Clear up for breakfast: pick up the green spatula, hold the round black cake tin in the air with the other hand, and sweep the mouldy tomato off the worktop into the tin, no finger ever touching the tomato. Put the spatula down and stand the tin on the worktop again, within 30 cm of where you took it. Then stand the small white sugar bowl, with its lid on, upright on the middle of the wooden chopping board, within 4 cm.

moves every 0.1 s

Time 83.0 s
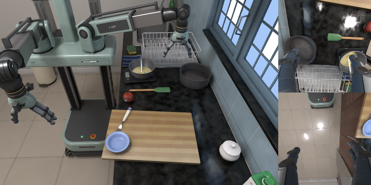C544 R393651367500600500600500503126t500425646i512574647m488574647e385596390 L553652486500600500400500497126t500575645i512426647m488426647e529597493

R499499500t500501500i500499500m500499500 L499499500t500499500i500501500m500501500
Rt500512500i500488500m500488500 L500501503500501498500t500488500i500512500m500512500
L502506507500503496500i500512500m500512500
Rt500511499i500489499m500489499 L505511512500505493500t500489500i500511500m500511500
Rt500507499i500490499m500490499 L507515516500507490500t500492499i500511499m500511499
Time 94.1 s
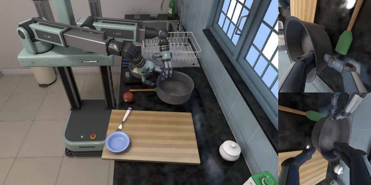C544 R521668447558581512580441514046t500468646i512531647m488531647e464619452 L540682476513581443482559579000t500505643i512488647m488489646e507631514

R502545501502500500500
R500542501502500500500
R499536500
R499523500
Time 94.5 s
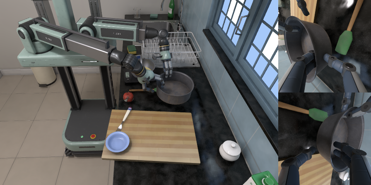C544 R522682447558581513580441513046t500468646i512531647m488531647e465631451 L540682476513581443482559579000t500505643i512488647m488490646e507631514

hold
Lm500526484
hold
hold
Rt500505500i500495500m500495500
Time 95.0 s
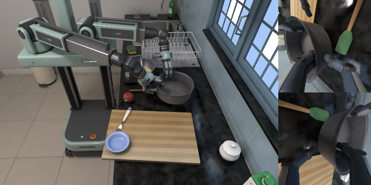C544 R522684447558581513580441513046t500468646i512531647m488531647e465633451 L540682476513581443482559579000t500505643i512488647m488490646e507631514

hold
Rt500505500i500495500m500495500
Rt500505500i500495500m500495500
Rt500505500i500495500m500495500
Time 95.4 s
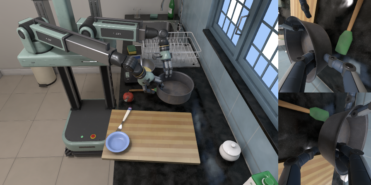C544 R522684447558581513580441513033t500474646i512525647m488525647e465633451 L540682476513581443482559579000t500505643i512488647m488490646e507631514

Rt500505500i500495500m500495500 Lt500484493i500529481
Rt500505500i500495500m500495500
Rt500505500i500495500m500495500
Rt500505500i500495500m500495500
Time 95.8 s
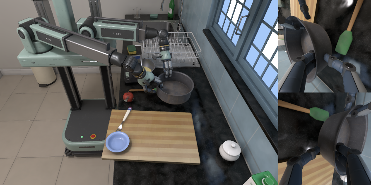C544 R522684447558581513580441513022t500480646i512519647m488519647e465633451 L540682476513581443482559579000t500506643i512488647m488490646e507631514

Rt500505500i500495500m500495500
Rt500505500i500495500m500495500
Rt500505500i500495500m500495500
Rt500505500i500494500m500494500
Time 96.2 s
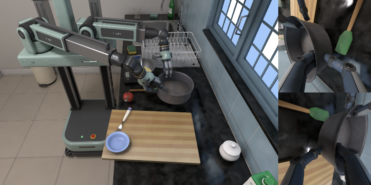C544 R522684447558581513580441513011t500486646i512514647m488514647e465633451 L540682476513581443482559579000t500506643i512488647m488490646e507631514

Rt500505500i500494500m500494500
Rt500505500i500494500m500494500
Rt500501499i500498499m500498499
Rt500512494i500490495m500490495
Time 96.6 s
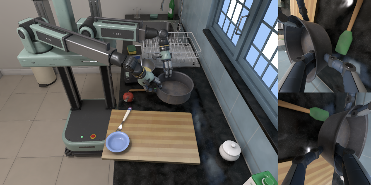C544 R522684447558581513580441513005t500488646i512511647m488511647e465633451 L540682476513581443483559579000t500506643i512489646m488490646e507631514

Rt500523486i500482490m500482490 L499498500498499500500
Rt500530481i500476487m500476487
L499498500
Rt500525484i500476487m500476487 Lt500483492i500529480m500526483
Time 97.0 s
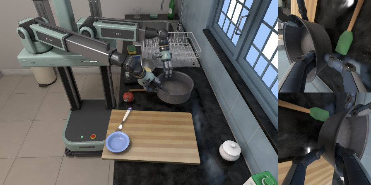C544 R522684447557581513580441513000t500493643i512509646m488509646e465633451 L540682476513581442482559578000t500506643i512489646m488490646e507631515

Rt500524485
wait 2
L499499499500500500500t500489496i500520488m500517489
Lt500505504i500507497m500504498
Lt500535510i500482505m500480505
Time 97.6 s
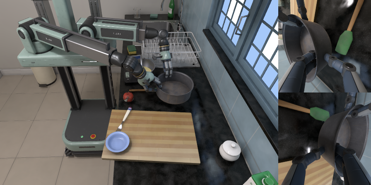C544 R522684447557581513580442513000t500493643i512509646m488509646e465633451 L540682476513581443482559579003t500509645i512488646m488489646e507631514

Lt500561505i500455505m500454505
Lt500560498i500443501m500449503
Li500461499m500462499
Rt500524486i500474486 Lt500519494i500474494m500474494
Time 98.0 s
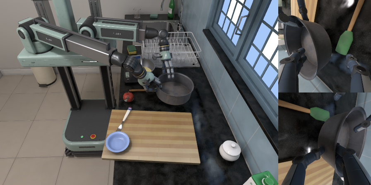C544 R522684447557581513580442513000t500493643i512510647m488509646e465633451 L540682476513581442482559578115t500570647i512437650m488440651e507631515

Lt500506498i500486496m500483496
Lt500503499m500489497
Lt500502499
R494497497501498499500 L499493504501498500500t500489499i500511499m500511499
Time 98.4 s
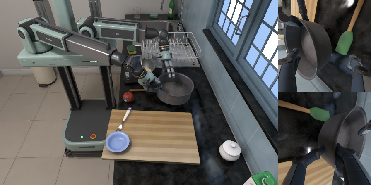C544 R522684447557581513580442513000t500493643i512510647m488509646e465633451 L540682476513581442482559578126t500575646i512427647m488427647e507631515

R486496493501493499500 L499484512503492502500
R475495487501488499500 L502479515505484504500t500488499i500511499m500510499
R467494483502483500500 L506482510508474506500t500491499i500510499m500510499
R461494480502480500500 L509488502510467508500t500493500i500512500m500511500
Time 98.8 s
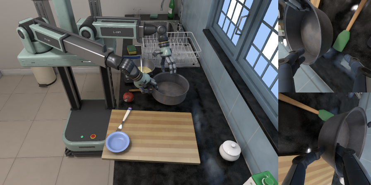C544 R514683444553582522579443523000t500493643i512510647m488509646e461632445 L542677480519585450464553577100t500560645i512442646m488442647e505626515

R458493479502479500500t500523487i500474485 L510495495511463508500t500494500i500513500m500512500
R456492479502478499500 L508499492510461508500t500495500i500513499m500512500
R455492480502478499500 L505501491509461507500t500494500i500512494m500512496
R453492481502478499500 L501502491508460507500t500493500i500513488m500512491
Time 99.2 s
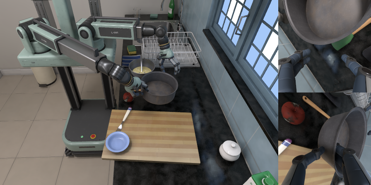C544 R500681437546582535571443541000t500493643i512510647m488509646e453631433 L545677479528592471430540559078t500553645i512459643m488457645e503623504

R452493481503478500500 L497502491508460506500t500491500i500513486m500513485
R449493482503478500500 L494503491507459506500t500491496i500511489m500511487
R447494483503478499500 L491504491505459505500t500490493i500510495m500511492
R443494485502478498500 L490504492504459505500t500491490i500503498m500503497
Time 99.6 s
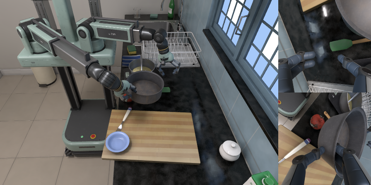C544 R484680432535581547560442556000t500493643i512510647m488509646e445630422 L543679476530595491408531524052t500541641i512472631m488471631e502622493

R440495487502478498500 L488505493503459505500t500487487i500504499m500505499
R438495489502479498500 L487505493502459506500t500489491i500502500m500503500
R437497492502480497500 L486505493501459506500t500491494i500502500
R436499494501482497500 L486505494500459506500t500497501m500501500
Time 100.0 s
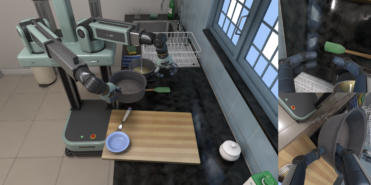C544 R464679429525580555544440567000t500493643i512510647m488509646e434630415 L539681474524597506405525481037t500528630i512475631m488474631e502623483

R436502496501483497500 L485505494499459505500t500498502i500507498m500507498
R437506498500484497500t500522488i500473484m500476486 L485506495498459505500t500498500i500501500m500501500
R438511499500485498500 L484507496497458505500t500498498i500499500
R440518500500486498500 L483507497496459505500m500497501
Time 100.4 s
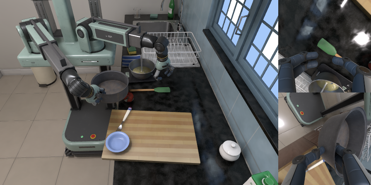C544 R443682428517580557530440575000t500493643i512510647m488509646e420631413 L534683473514598513422519440033t500526630i512476630m488476630e504624478

R444526501499487499500 L482508498495459505500
R452535502498489500500 L481509499494459504500
R462545502497492501500 L481511500493459503500
R475553503497494501500 L479516502492459502500
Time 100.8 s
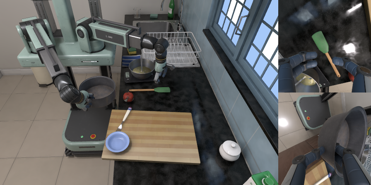C544 R428694429510582556521443580000t500492643i512509647m488509646e409640415 L528687473504599510457511410034t500526629i512475630m488475631e504626479

R487558502497497501500 L477523505491460502500
R498557502 L475533508492464501500
R506553501498500500500 L475544510493470501500
R509546501499500500500 L478547510495479500500
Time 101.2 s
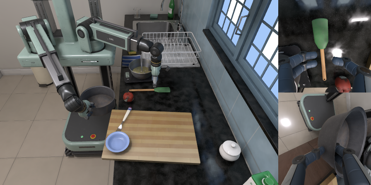C544 R428713429509584554520446582000t500492643i512509647m488509646e408655417 L520698475500600502495502400034t500526629i512475630m488475631e499633485

R510538501 L482543509497488500500
R508526501 L488532507
R505514500 L493518504
hold
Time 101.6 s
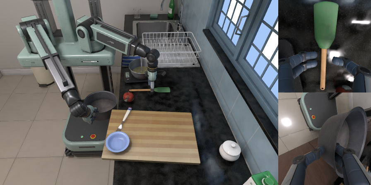C544 R430722430508585553520447582000t500492643i512509647m488509646e411663417 L517709477500600500502500400034t500526629i512475630m488475631e495642488

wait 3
Ri500473483m500475486
hold
R500498500502500499500
hold
hold
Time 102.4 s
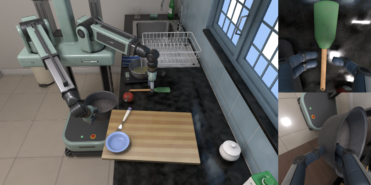C544 R431722430509584553519446582000t500492643i512509647m488509646e411664417 L517709477500600500502500400034t500526629i512475630m488475631e495643488

R499498500502500500500
Rt500521489
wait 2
L499500500
L499502500500499500500
L499505500
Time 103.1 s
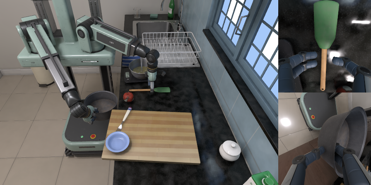C544 R430722430508584554520446582000t500492643i512509647m488509646e411664417 L517709477500600500502500400034t500526629i512475630m488475631e495643488

L498506500
L498506501
L498506501
Ri500472482 L498506501
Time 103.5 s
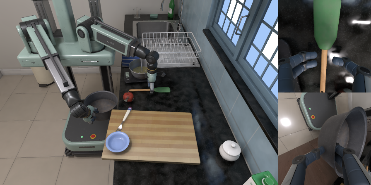C544 R430722430508584554520446582000t500492643i512509647m488509646e411664417 L516712477500600500503500400034t500526629i512475630m488475631e494645488

L498507501
L498507501
L498507500
L499506500
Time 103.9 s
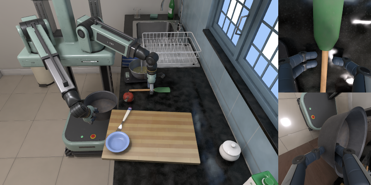C544 R430722430508584554520446582000t500492643i512509646m488508646e411664417 L516714478500600500503500400034t500526629i512475630m488475631e494647489

L499506500
L499506500
L499499500
hold
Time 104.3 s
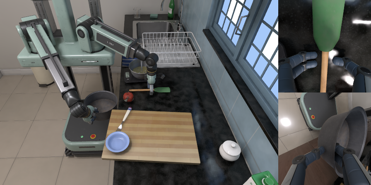C544 R430722430508584554520446582000t500492643i512509646m488509646e411664417 L516715478500600500502500400034t500526629i512475630m488475630e494648489

hold
Li500500501
Lt500500501
Lm500500501
Lt500495500i500504500m500504500
Li500505500m500505500
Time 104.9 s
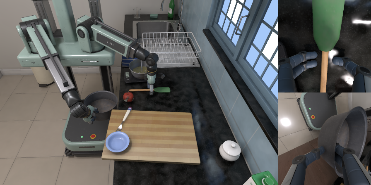C544 R430722430508584554520446582000t500492643i512509646m488508646e411664417 L516715478500600500502500400033t500526630i512476631m488475631e494648489

Li500505500m500505500
Rt500520490i500472481m500475485 Lt500497500i500505500m500505500
Li500505500m500505500
Lt500498500i500505500m500505500
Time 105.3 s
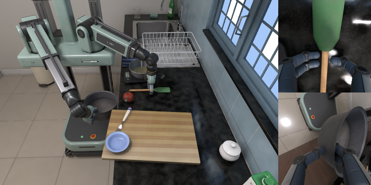C544 R430722430508584554520446582000t500492644i512509646m488508646e411664417 L516715478500600500503500400022t500521629i512482630m488482630e494648489

Lt500497500i500505500m500505500
L500500500t500496500i500505500m500505500
Lt500496500i500505500m500505500
Lt500496500i500505500m500505500
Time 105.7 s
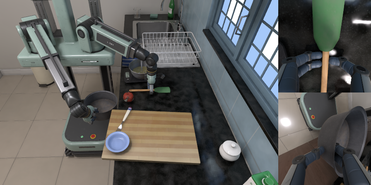C544 R430722430508584554520446582000t500492644i512509646m488508646e411664417 L516715478500600500502500400014t500518629i512487631m488487631e494648489

Lt500499499i500502499m500502499
L499500500t500491495i500507496m500507496
Lt500485489i500512492m500512492
Lt500482488i500514491m500514491
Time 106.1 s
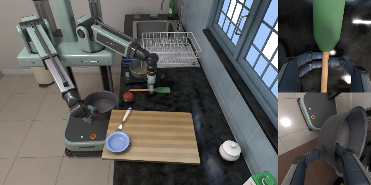C544 R430722430508584554520446582000t500492644i512509646m488508646e411664417 L516715478500600500503500400010t500516628i512488630m488488630e494648489

Lt500482489i500515492m500515492
Lt500483491
hold
hold
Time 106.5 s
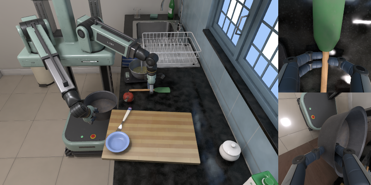C544 R430722430508584554520446582000t500492644i512509646m488508646e411664417 L516715478500600500503500400009t500515628i512488630m488488630e494648489

L499500500
hold
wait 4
L505486494499504500500
L510474486499510501500
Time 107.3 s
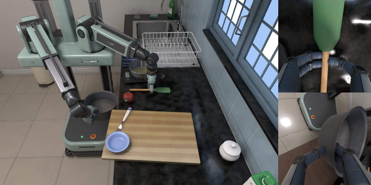C544 R430722430508584554520446582000t500492644i512509646m488508646e411664417 L517714477500600500501500400009t500515628i512488630m488488630e494647488

L519469474498521501500i500516490m500516491
L523472466497530502500
R500499500 L526481462497537502500
R500499500501501500500 L525487462497540502500
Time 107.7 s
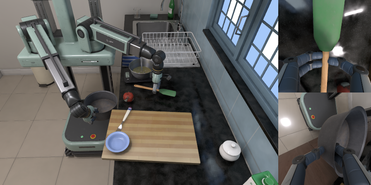C544 R431722430508584554520446582000t500492644i512509646m488508646e411664417 L524706466497600498468497405009t500515628i512489630m488489630e502641481

L521492466498541502500
R499499500 L518493470498541502500
L515493477498541502500
L512492482498541502500
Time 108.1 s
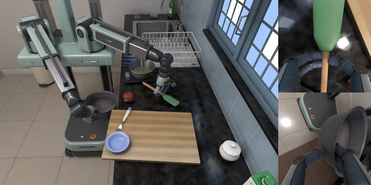C544 R431722430509584553521446582000t500492644i512509646m488508646e411664417 L530704457494600498429494430009t500515628i512489630m488489630e512640472

L509492487499541502500
L507492490499541502500
Rt500520491i500471481 L505493494500541501500
R500499500 L504494496501542501500
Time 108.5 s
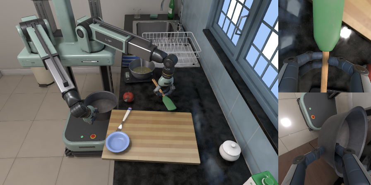C544 R431722430509584553521446582000t500492644i512509646m488508646e411664417 L533702454491600501405492469009t500515628i512489630m488489630e516638467

R500499500501501499500 L503495498502542501500
L502496498502542502500
L501497499502541502500
R499498500501500500500 L500497500503541502500
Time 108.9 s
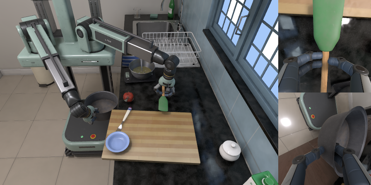C544 R431723430509584553521446582000t500492644i512509646m488508646e411664417 L534701453491599507402490515009t500515628i512489630m488489630e518638463

L499498501503541501500
R499499500501500500500 L499498501503541501500
L498499502503541501500
L498499502504541501500
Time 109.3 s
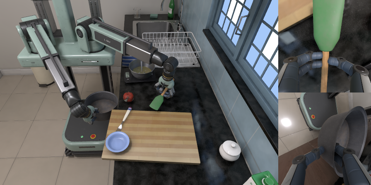C544 R431723430509584553521447582000t500492644i512509646m488508646e411664418 L533701454495599514419488557009t500515628i512489630m488489630e516638460

L497500503504541501500
L497501503504542500500
R499498500501501500500 L495502503504542500500
L494503503504541500500
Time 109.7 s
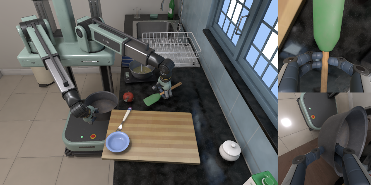C544 R431723430509585553522447582000t500492644i512509646m488508646e411664418 L533702455503598519453484587009t500515628i512489630m488489630e512639458

L490507503503539499500
R500498500 L486511503503536499500
R500499500501500499500 L481516502502528499500
L478518501502519499500
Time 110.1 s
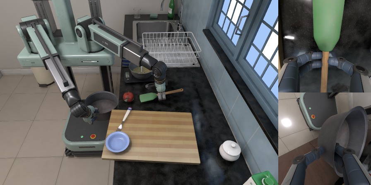C544 R431723430509585552522447582000t500492644i512509646m488508646e411664418 L529706456511597520488481598009t500515628i512489630m488489630e504642459

L483514500501510500500
hold
L496502500
hold
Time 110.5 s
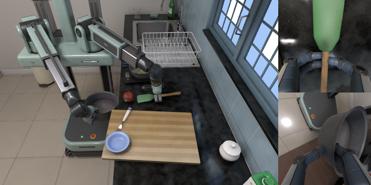C544 R431723430509585552522447582000t500492644i512509646m488508646e411664418 L525709456512597520494481598009t500515628i512489630m488489630e499645460

hold
hold
L492497499499503499500t500484491i500516489
L484496497499505497500
L477495496499506497500
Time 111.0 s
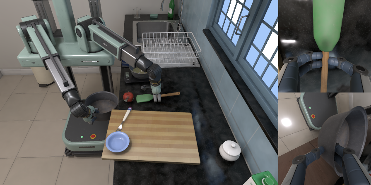C544 R431723430509585552522447582000t500492644i512509646m488508646e411664418 L524709456514597519496481598009t500515628i512489630m488489630e497645460

L474495496499505497500
L474496497
L473497498500502499500
L473498499
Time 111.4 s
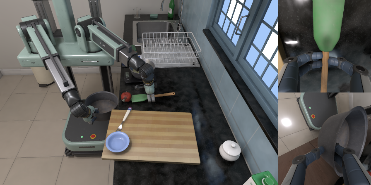C544 R431723430509585552522447582000t500492644i512509646m488508646e411664418 L516708454517597517500482598009t500515629i512489630m488489630e487644461

L472499500
L473499500
L473499500
Ri500471480m500474484 L473499499
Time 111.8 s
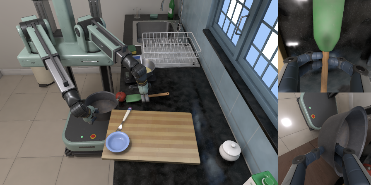C544 R431723430509585552522447582000t500492644i512509646m488508646e411664418 L507708454518597518501482598009t500515629i512489630m488489630e480644462

L474499499
L481499499
L491497500
L504493500
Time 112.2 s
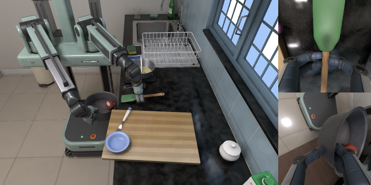C544 R431723430509585552522447582000t500491644i512509646m488508646e411664418 L500708454518597518501482598009t500515629i512489630m488489630e474643462

L513488501
L519484501
L520483501
L515487500
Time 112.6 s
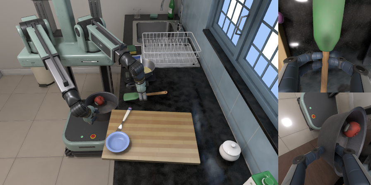C544 R431723430509585552522447582000t500491644i512509646m488508646e411664418 L506704454517597518501482598009t500515629i512489630m488489630e478640462

hold
hold
hold
hold
